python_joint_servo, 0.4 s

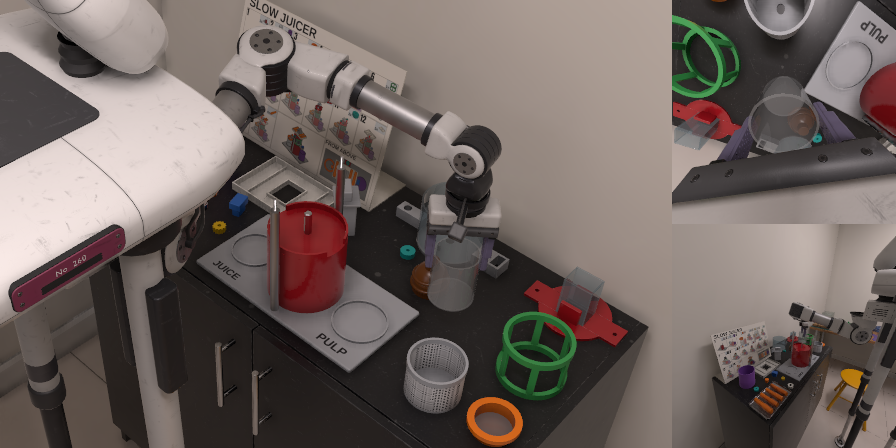R joints -23 104 95 105 78 81 60, 673 -238 159, 0 0 -100, -64 77 0, 79. Torso joints 665. Base. Camera -380 -844 1267, 58 48 -66, 67 -74 5
arm.servo_j([-0.410, 1.819, 1.667, 1.830, 1.356, 1.415, 1.054])
arm.gripper.move(0.079)
torso.move(0.665)
base.move(0.000, 0.000, 0.000)

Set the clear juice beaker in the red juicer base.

arm.servo_j([-0.627, 1.896, 1.480, 1.951, 1.235, 1.534, 1.114])
arm.gripper.move(0.075)
